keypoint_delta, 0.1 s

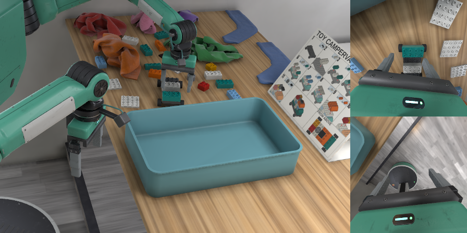R -129 799 948, 0 100 0, -28 0 -96, 110. L 99 947 1536, 0 100 0, -99 0 15, 80. Base. Camera 1025, 6 57 82, 99 -10 0

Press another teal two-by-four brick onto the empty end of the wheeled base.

R500500500 L521500517511501529492500470 B500500500
